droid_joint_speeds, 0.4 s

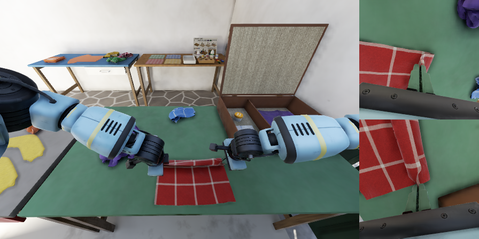R joints 122 44 -124 121 -115 60 -8, 452 -204 881, 28 1 -96, 96 6 28, 2. L joints 125 19 -127 118 68 -58 19, 432 85 877, 28 -1 -96, 96 6 28, 2. Torso joints 453. Base. Head 0 41. Camera 169 0 1376, 75 0 -66, 0 -100 0

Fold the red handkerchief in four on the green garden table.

[-0.28, 0.12, -0.06, 0.36, -0.73, 0.17, 0.49, 0.96, -0.19, -0.09, -0.10, 0.31, -0.63, -0.24, 0.65, 0.95, -0.001, 0.000, 0.000, 0.000, 0.00, 0.00]
